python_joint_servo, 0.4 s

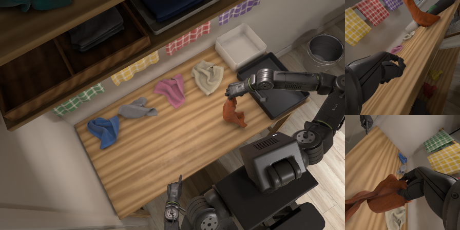R joints 57 74 -69 125 82 -43 -26, 442 -202 1097, 23 0 -97, 35 93 8, 3, tips 13 34 103, 22 49 105, 3 50 106, -11 45 103, -23 44 92. L joints -49 44 -6 116 -75 8 96, 259 232 870, 29 -20 -93, -76 54 -36, 0, tips 28 -65 79, 24 -89 104, 5 -34 54, -8 -32 49, -19 -32 46. Torso joints 880. Base. Camera 57 228 2288, 36 -11 -93, -51 -85 -10
right.servo_j([0.995, 1.296, -1.199, 2.180, 1.434, -0.750, -0.457])
right.gripper.move(0.003)
right.move_thumb(0.013, 0.034, 0.103)
right.move_index(0.022, 0.049, 0.105)
right.move_middle(0.003, 0.050, 0.106)
right.move_ring(-0.011, 0.045, 0.103)
right.move_little(-0.023, 0.044, 0.092)
left.servo_j([-0.856, 0.769, -0.105, 2.024, -1.315, 0.140, 1.677])
left.gripper.move(0.000)
left.move_thumb(0.028, -0.065, 0.079)
left.move_index(0.024, -0.089, 0.104)
left.move_middle(0.005, -0.034, 0.054)
left.move_ring(-0.008, -0.032, 0.049)
left.move_little(-0.019, -0.032, 0.046)
torso.move(0.880)
base.move(0.000, 0.000, 0.000)

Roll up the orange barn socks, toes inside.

right.servo_j([0.976, 1.138, -1.297, 2.125, 1.273, -0.729, -0.379])
right.gripper.move(0.000)
right.move_thumb(0.017, 0.063, 0.087)
right.move_index(0.016, 0.031, 0.097)
right.move_middle(0.004, 0.039, 0.101)
right.move_ring(-0.011, 0.043, 0.102)
left.servo_j([-0.855, 0.765, -0.103, 2.022, -1.314, 0.144, 1.673])
left.move_index(0.024, -0.092, 0.102)
left.move_little(-0.019, -0.032, 0.045)
